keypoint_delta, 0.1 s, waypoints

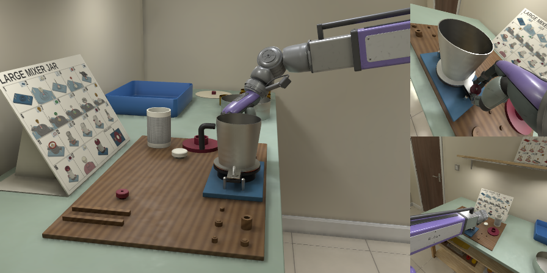R 95 328 1004, 8 98 -18, -93 1 -36, 21, tips 14 29 122, 24 65 123, 7 65 122, -8 30 73, -17 31 64. Base. Camera 406, 1 30 95, 100 -2 0

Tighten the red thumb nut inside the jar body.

R515500502460499475488499516t504518494i499490498m500494498r500499495l501499496 B500500500
